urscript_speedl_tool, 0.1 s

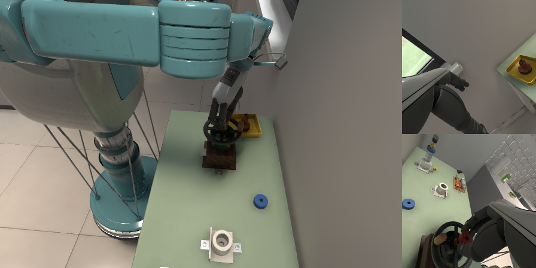R 72 425 441, 0 100 0, -64 0 -77, 19, tips 15 29 124, 24 62 125, 6 64 125. L 92 403 750, 0 100 0, -100 0 7, 96, tips 15 12 123, 21 -106 124, 4 -106 125. Base. Camera 1387, 2 74 67, 100 -2 0

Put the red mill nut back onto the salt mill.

speedl(in_tool([-0.001, 0.000, 0.019, 0.00, 0.00, 0.35]), a=5) # right
rq_move(244) # right
set_thumb([0.000, 0.000, 0.000]) # right
set_index([0.000, 0.000, 0.000]) # right
set_middle([0.000, 0.000, 0.000]) # right
speedl(in_tool([0.000, 0.000, 0.000, 0.00, 0.00, 0.00]), a=5) # left
rq_move(0) # left
set_thumb([0.000, 0.000, 0.000]) # left
set_index([0.000, 0.000, 0.000]) # left
set_middle([0.000, 0.000, 0.000]) # left
set_base([0.000, 0.000, 0.00])
